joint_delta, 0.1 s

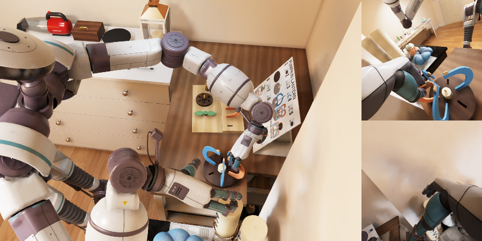R joints 68 48 -12 136 44 -106 104, 635 -257 525, 53 53 -66, 69 -72 -2, 119, tips 21 -14 152, 30 130 154, 6 130 155. L joints 103 24 -98 64 132 -75 -91, 760 23 141, -5 -6 -100, 51 86 -7, 1, tips 21 -46 153, 34 -67 155, 9 -69 154. Torso joints 503. Base. Camera 574 -627 1253, -4 62 -79, 100 3 -3

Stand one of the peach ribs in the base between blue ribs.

R501500500500500500500500t500500500i500500500m500500500 L500500500501500500500502t500501500i500499500m500499500 B500500500
